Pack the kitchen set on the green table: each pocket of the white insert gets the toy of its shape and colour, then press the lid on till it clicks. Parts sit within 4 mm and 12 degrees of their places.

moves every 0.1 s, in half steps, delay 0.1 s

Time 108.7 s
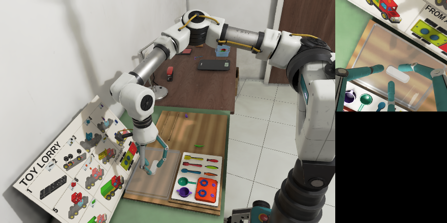C536 R471660388500600500526500597036t500476699i521512700m479512699e521561457

R502522498
R502512498
hold
hold
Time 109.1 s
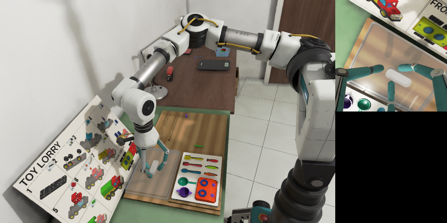C536 R471664388500600500526500597036t500476699i521512700m479512699e520563457

hold
hold
Rt500505500i495498500m504497500
hold
R500498498t500505500i495498500m504497500
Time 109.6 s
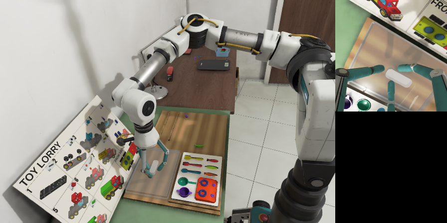C536 R471664388500600500526500597030t500479699i519511700m482511699e520563457

Rt500505500i496497500m504498500
Rt500505500i495497500m504498500
Rt500505500i500500499m500501500
Rt500503499i494497498m506497498
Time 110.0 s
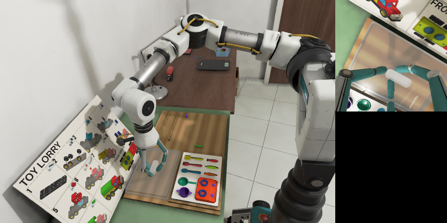C536 R471664388500600500526500597023t500484700i516509700m484509700e520563457

Rt500506497i488494496m512493496
Rt500507497i485492495m514491495
Ri487494495m514493495
hold
Ri487495496
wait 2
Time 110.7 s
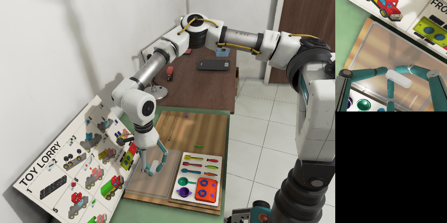C536 R471664388500600500526500597020t500485699i515508699m485508699e520563457

R502488498e500494498
R502478498e504486501
R502462498
R505450497m514495496
R528448490
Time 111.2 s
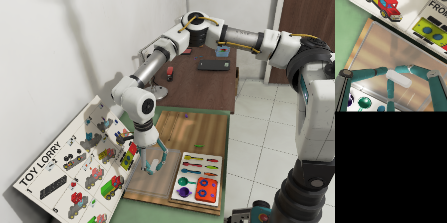C536 R471662388500600500526500597020t500485699i515508699m485508699e521561457

R555454482
R583464474
R597476470
R606486469500500498500i486496496m514494495e515466506
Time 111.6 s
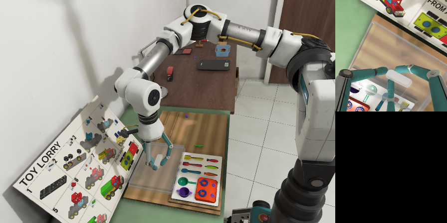C536 R477655386499600500526500597020t500486699i515508699m485508700e523556459

R608494469
R606498469
R601502470
R593506473
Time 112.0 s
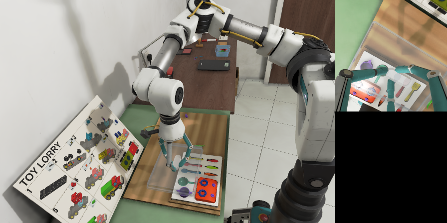C536 R494653381500600500526500597020t500486699i515508700m485508700e525550459

R580510475
R561516481
R542522486i486495495m515495495
R523524491
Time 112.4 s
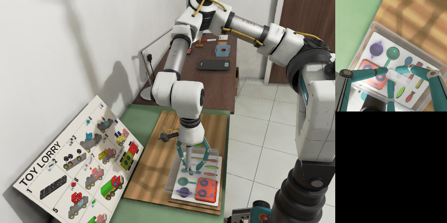C536 R508655378500600500526500597020t500486699i515508700m485508700e526548458

R513522496
R505514497
hold
hold
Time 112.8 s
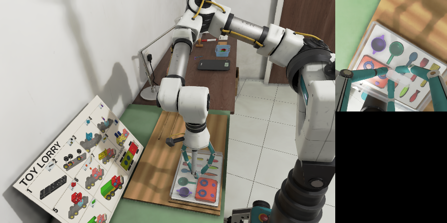C536 R511658377500600500526500597019t500486699i515508699m485509700e525549457

hold
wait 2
R502504500
R502510500
R502514500
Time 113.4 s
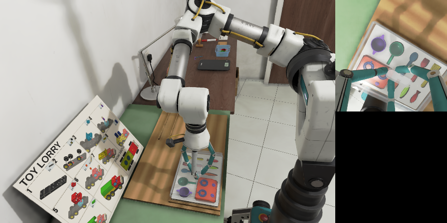C536 R510659377500600500526500597019t500486699i515508699m485509700e524549456

R502516500t500505499i486496496m515495495
R502516498
R502514498
hold
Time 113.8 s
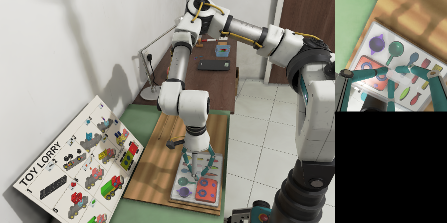C536 R511662377500600500526500597020t500486699i515509700m485509700e524551456

hold
hold
R500508498e499502496
R500512498
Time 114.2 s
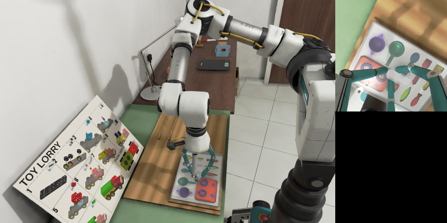C536 R511662377500600500526500597020t500486699i515508699m485509699e524551456

R500516498
R500520498
hold
Rt500507497i488493496m512493496
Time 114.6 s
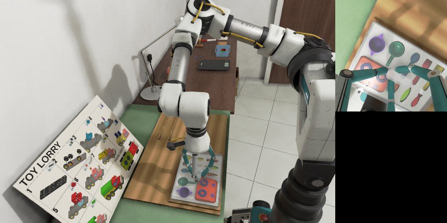C536 R511663377500600500526500597020t500486699i515509699m485509699e523551455

R502518500
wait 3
R502506500
R502496498
R502490498
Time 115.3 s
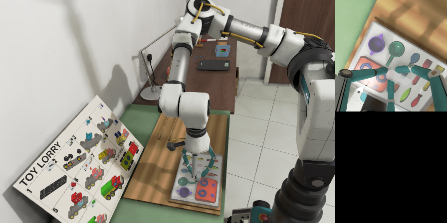C536 R511663377500600500526500597019t500486698i515508698m485508698e523551455

R502488498
hold
hold
hold
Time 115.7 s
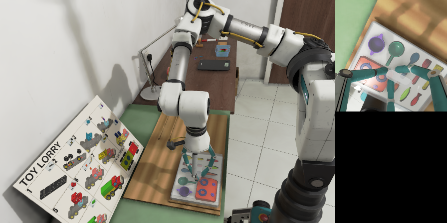C536 R511662377500600500526500597019t500486698i515508699m485508699e524550456

hold
R500500498
R500504498
hold
hold
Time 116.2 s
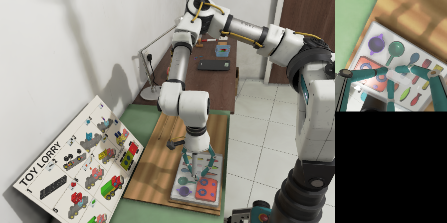C536 R511662377500600500526500597019t500486698i515508699m485508699e524550456

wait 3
Rt500505499i490496497m510495497
Rt500502499i497499499m503498499
Rt500499500i501500500m499500500
Ri501501500m499501500
Rt500499500i501501500m499501500
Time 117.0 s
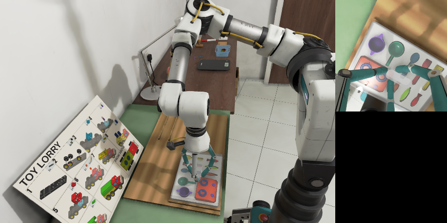C536 R511662377500600500526500597022t500484698i516508699m483508699e524551456

Rt500498500i502501500m498501500
Rt500494500i505503500m496503500
Rt500487500i509506500m491506500
Rt500483501i513508500m487508500
Rt500482501i515509500m485509500
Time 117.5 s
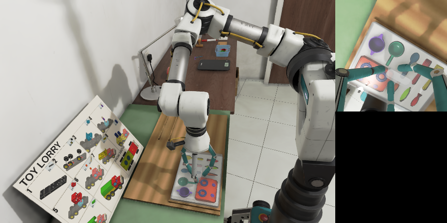C536 R511662377500600500526500597037t500476698i522512699m478512699e524551456

Rt500485500i513508500m488508500
Rt500491500
hold
hold
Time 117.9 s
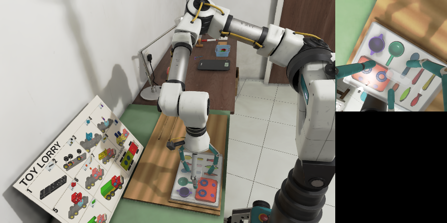C536 R511662377500600500526500597076t500455699i539522699m462522699e524551456

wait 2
R502496498
R502482498
R502462498499500504500
R506438499494500513500
R510420501488500529500
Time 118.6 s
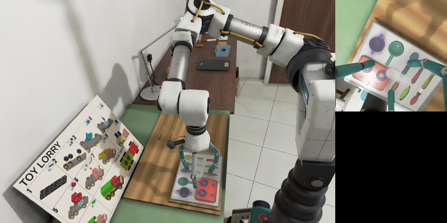C536 R511660377500600500526500597078t500454699i539523699m461523699e524549457

R517408507480500544500e571414553
R525404510474500553500e588404559
R531408511472500557500
R535416509474500553500
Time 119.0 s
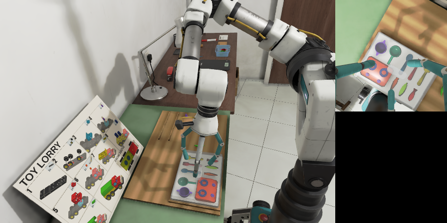C536 R511647378480598491525514596078t500454699i539523699m461523699e534537464

R533428509477500547500
R529438508480498538500
R523450507486498528500
R518462505491500519500
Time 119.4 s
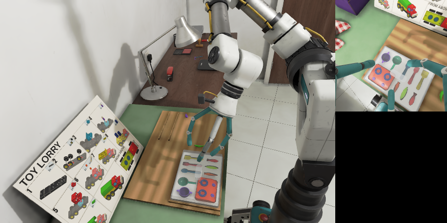C536 R514634379454586478518533593078t500454699i539523699m461523699e547525471

hold
R506488499
hold
hold
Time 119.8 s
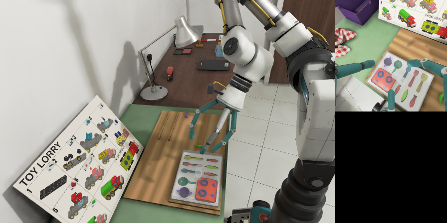C536 R516629380447581474515539591078t500454699i539523699m461523699e552523473

hold
hold
hold
hold
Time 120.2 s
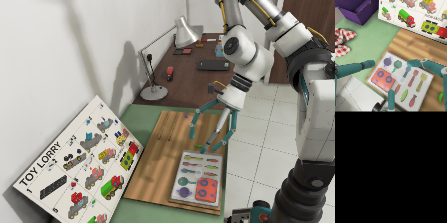C536 R516628380447581474515539591078t500454699i539523699m461523699e552523473

hold
hold
hold
hold
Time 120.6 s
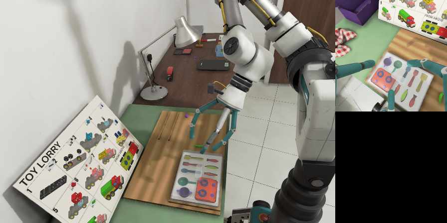C536 R516628380447581474515538591078t500454699i539523699m461523699e552523473

done
